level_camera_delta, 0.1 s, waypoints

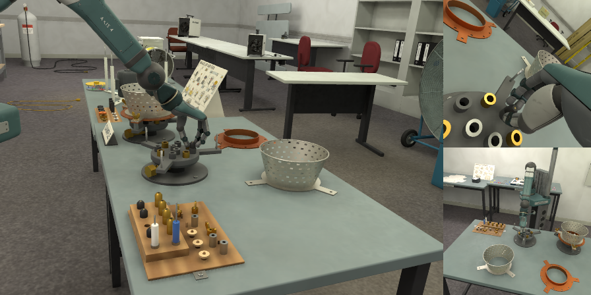R -68 367 1108, 4 100 7, 95 -6 32, 13, tips 15 31 124, 24 58 126, 6 60 125. Base. Camera 459, 2 32 95, 100 -5 0

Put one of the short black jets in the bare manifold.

R501493501500500500506t500496500i500504500m500504500 B500500500
